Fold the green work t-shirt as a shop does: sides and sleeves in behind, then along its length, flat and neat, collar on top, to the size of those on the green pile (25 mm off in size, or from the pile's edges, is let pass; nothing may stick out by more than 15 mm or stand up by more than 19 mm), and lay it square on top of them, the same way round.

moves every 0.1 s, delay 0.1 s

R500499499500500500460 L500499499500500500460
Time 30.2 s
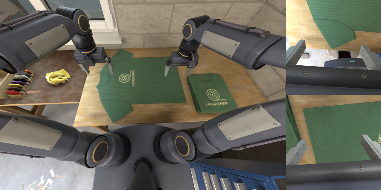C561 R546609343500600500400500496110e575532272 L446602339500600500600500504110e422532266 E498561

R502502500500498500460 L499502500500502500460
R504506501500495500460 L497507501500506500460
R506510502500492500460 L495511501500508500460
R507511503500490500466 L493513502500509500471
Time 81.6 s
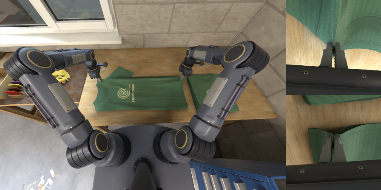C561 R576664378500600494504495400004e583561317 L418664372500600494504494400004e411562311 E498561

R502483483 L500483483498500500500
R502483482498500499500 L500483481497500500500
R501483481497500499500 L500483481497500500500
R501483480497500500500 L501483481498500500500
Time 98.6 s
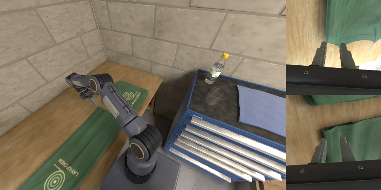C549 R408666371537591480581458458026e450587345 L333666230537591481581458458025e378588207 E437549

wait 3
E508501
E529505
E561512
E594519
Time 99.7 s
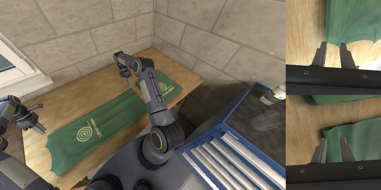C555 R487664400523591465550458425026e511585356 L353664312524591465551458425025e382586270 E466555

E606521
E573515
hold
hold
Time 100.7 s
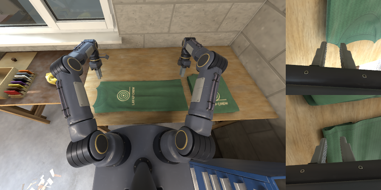C561 R577662383501591458503458409026e574583333 L417662378502591458503458409025e419584328 E498561

R489497497502492502540 L513496491501492502540
R484496497502490502540 L517494488503491503540
R482496497502489502540 L520494486503489503540
R479496497503488502540 L523494485502488502538e498481489
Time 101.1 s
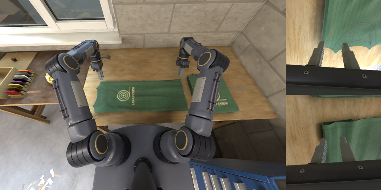C561 R572661383503592460513460409026e573580332 L422661375503592460513460409042e419578325 E498561

R476496497503487503540 L526494483503487502500
R474495497503486504500 L528494481503486503500
R473495496503485504500 L530494480503485503500
R472496496504484503500 L530495479503484503500
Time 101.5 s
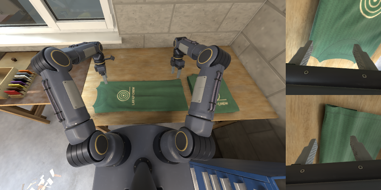C561 R562660382507593465533465412066e570574331 L433659368507594465533465412080e419567320 E498561

R469497496504483504500 L532495477504483504500
R469497496503484504500 L532496477504483504500
R469497496504483504500 L533498476503483504500
R467498495504482504500 L534499475503482503500
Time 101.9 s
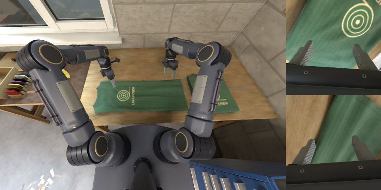C561 R551659381509595471553471420074e566570329 L445657360509595472553471420080e423557313 E498561

R467499495504483504500 L534499475504482503500
R466499496504483504500 L534500475504482504500
R466500496504482505500 L535500474504482504500
R466501495504482505500 L533501474503482504500
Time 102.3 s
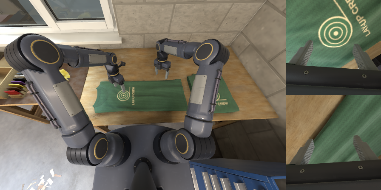C561 R536658379510597479573479436079e562567328 L460657350510597480574479436080e429548307 E498561

R467501495504482504500 L533502474503482504500
R468501496504483504500 L531502475504483504500
R469502496504484504500 L530502475504484504500
R469502495503484504500 L529503476503484503500
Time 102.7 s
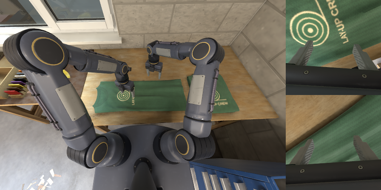C561 R520659378508599489591488460079e558566328 L476658337508599489591488460080e439542302 E498561

R471502496503485504500 L526503478503485503500
R472503496503486503500 L525504478503485503500
R476503496503487503500 L523504479503486503500
R477503496503487503500 L521504481503487503500
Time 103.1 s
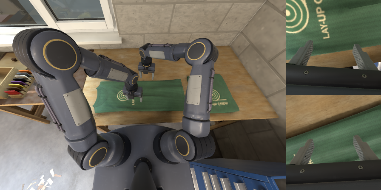C561 R508660376505600494598494479079e553566329 L486659329505600494598494479080e451539297 E498561

R480503497503488503500 L519503483502488502500
R482502498503490503500 L516503485502490502500
R486501498502492502500 L512503488502492502500
R491500498501495501500 L507502493501495501500
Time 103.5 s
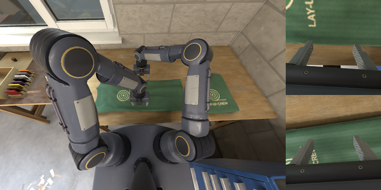C561 R498662375501600499600499499079e550567330 L496661320501600499600499499080e462538293 E498561

R497500499 L502500498
hold
hold
hold
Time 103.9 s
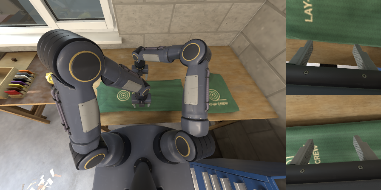C561 R496662375500600500600500504079e549568330 L498662319500600500600500504080e465538292 E498561

hold
R500506499 L500507499
R500514499 L500514500
R500518500 L500518500
R500518500 L500519500
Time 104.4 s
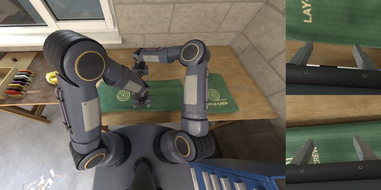C561 R496665375500600500600500504079e549569331 L498665319500600500600500504080e467539294 E498561

R500517499 L500517500
R500515499 L500514500
R500512499 L500511499
R500508500 L500509499
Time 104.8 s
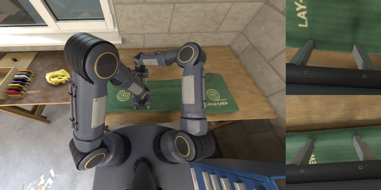C561 R496672375500600500600500504079e548573333 L498672319500600500600500504080e472543298 E498561

R500505500 L500506499
R500504499 L499504499
R500503499 L499503499
R500503499 L500503499
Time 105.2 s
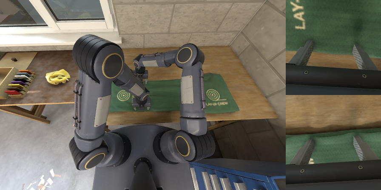C561 R496676375500600500600500504079e547575334 L498676319500600500600500504080e474545300 E498561

hold
R500502499
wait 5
R500502499500500500497 L499502499500500500497
hold
hold
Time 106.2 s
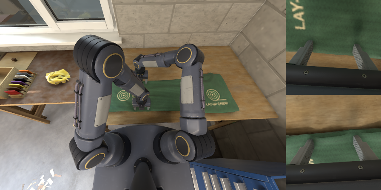C561 R496676376500600501600500504079e547575334 L498676320500600500600500504080e474545300 E498561

hold
R500502499500500500497 L500502499500500500497
hold
R500501499499500500497 L500502499500500500497
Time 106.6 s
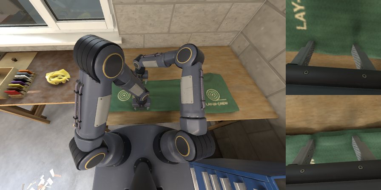C561 R496676376500600501600500503074e547575334 L498676320500600500600500504075e474545300 E498561

hold
R500502499500500500497 L499502499500500500497
hold
R500501498500500500497 L499502499500500500497
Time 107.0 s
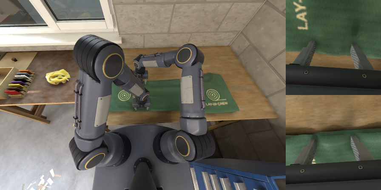C561 R496676376500600500600500503069e547575334 L498676320500600500600500504070e474545300 E498561

hold
R500501499500500500497 L500502499500500500497
hold
R500501499500500500497 L500502499500500501497
